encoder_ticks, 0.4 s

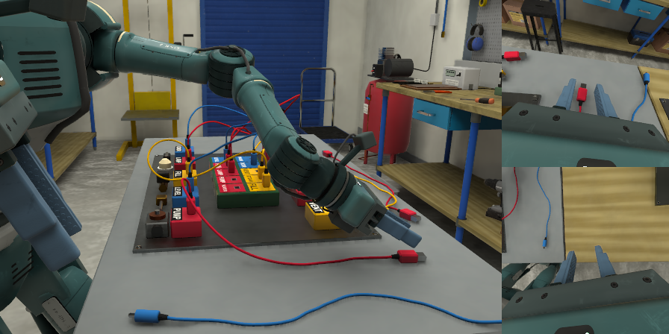R joints 145 110 -117 129 -86 95 0, 330 -401 203, 38 18 -91, 42 -91 0, 36. L joints 83 1 -111 67 -152 66 101, 660 -10 49, 84 12 -53, 13 -99 0, 36. Torso joints 401. Base. Camera 493 -677 336, -10 96 -27, 99 11 0
3698,3298,718,3517,1065,3134,2045,36,2991,2057,791,2805,322,2799,3199,36,401,0,0,2048

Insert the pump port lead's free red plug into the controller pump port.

3696,3298,716,3517,1063,3132,2046,36,2986,2054,781,2798,322,2792,3207,36,402,0,0,2048
